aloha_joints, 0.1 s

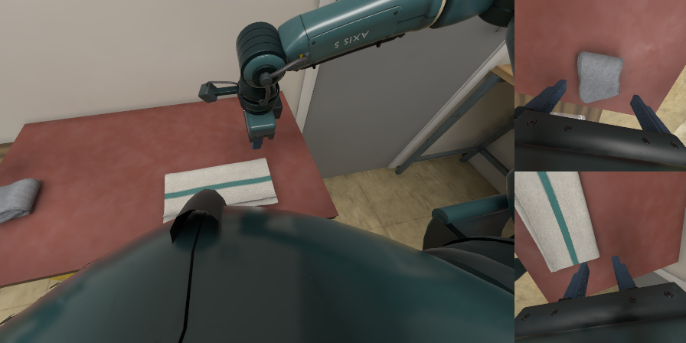R joints 110 29 -112 116 -95 71 -2, 426 -78 331, 25 0 -97, 97 -1 25, 40. L joints 98 75 -106 76 94 -82 -90, 446 543 293, 0 0 -100, -100 0 0, 110. Torso joints 364. Base. Camera 99 -15 674, 55 -12 -83, -21 -98 0
[1.707, 1.310, -1.855, 1.319, 1.647, -1.433, -1.571, 1.00, 1.912, 0.497, -1.947, 2.027, -1.651, 1.235, -0.031, 0.37, 0.364, 0.000, 0.000, 0.000]

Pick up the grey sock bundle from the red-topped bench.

[1.686, 1.305, -1.861, 1.322, 1.641, -1.404, -1.536, 1.00, 1.912, 0.497, -1.947, 2.027, -1.651, 1.235, -0.032, 0.37, 0.364, 0.000, 0.000, 0.000]
